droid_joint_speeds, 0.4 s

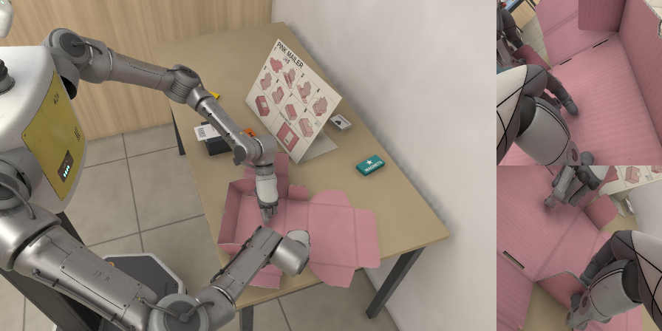R joints 56 39 -78 83 77 -31 -35, 693 -101 847, 24 -4 -97, 16 99 0, 0, tips 18 43 122, 20 56 123, 7 48 73, -11 44 64. L joints 42 36 -61 87 77 -49 -38, 602 88 809, 0 -1 -100, -14 99 -1, 34, tips 14 -16 124, 16 -85 126, 7 -47 80, -11 -43 72. Torso joints 839. Base. Camera 519 -635 1884, 3 66 -75, 100 -4 0

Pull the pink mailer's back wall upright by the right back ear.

[-0.18, 0.14, 0.00, 0.39, -0.89, 0.10, 0.54, 1.00, -0.002, 0.000, -0.003, 0.000, -0.002, -0.002, 0.000, 0.000, -0.009, 0.000, 0.003, -0.007, 0.00, 0.00, 0.00, 0.01, -0.01, 0.00, 0.01, 0.57, 0.000, 0.000, 0.000, 0.000, 0.000, -0.002, 0.000, 0.000, 0.000, 0.000, 0.000, 0.000, 0.000, 0.000, 0.000, 0.000]
